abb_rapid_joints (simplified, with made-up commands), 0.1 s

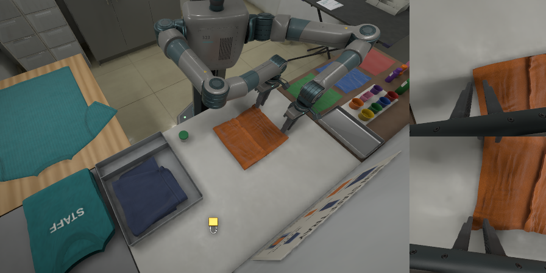R joints 89 -19 -93 102 -91 92 -84, 332 220 854, 3 -7 -100, 42 -90 7, 26. L joints 107 59 -116 122 -88 71 -94, 508 307 853, 3 -7 -100, 42 -90 7, 26. Torso joints 624. Base. Camera 1015 -195 1715, -51 8 -85, 14 99 1
T_ROB_R: MoveAbsJ [88.8,-18.7,-93.1,102.0,-91.2,91.6,-84.5], v10, fine, tool0;
T_ROB_R: g_MoveTo 25.9;
T_ROB_L: MoveAbsJ [106.9,58.8,-116.3,121.9,-88.4,71.4,-94.2], v10, fine, tool0;
T_ROB_L: g_MoveTo 26.2;
Set_torso [624.3];
Set_base [0.0,0.0,0.0];

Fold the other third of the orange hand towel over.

T_ROB_R: MoveAbsJ [88.3,-19.4,-93.8,101.2,-92.1,91.0,-84.5], v40, fine, tool0;
T_ROB_R: g_MoveTo 51.0;
T_ROB_L: MoveAbsJ [106.3,59.5,-116.6,121.8,-89.0,71.0,-94.8], v30, fine, tool0;
T_ROB_L: g_MoveTo 49.7;
Set_base [0.0,0.2,0.0];
